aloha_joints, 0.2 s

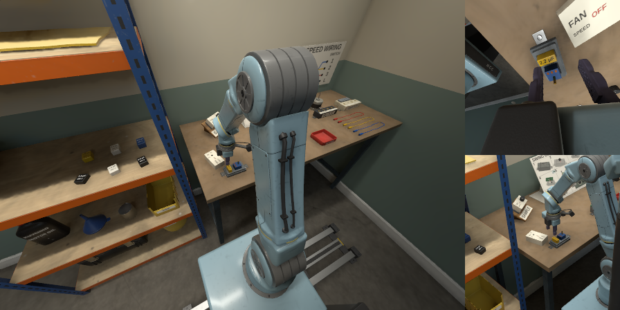R joints 2 16 -2 124 -11 47 -95, 444 -20 84, 0 1 -100, 98 -21 0, 51. Torso joints 465. Camera 13 151 595, 64 -29 -71, -42 -91 0
[0.027, 0.271, -0.033, 2.165, -0.190, 0.823, -1.657, 0.71, 0.465]

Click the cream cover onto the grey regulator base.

[-0.023, 0.289, -0.063, 2.114, -0.198, 0.874, -1.497, 0.98, 0.465]
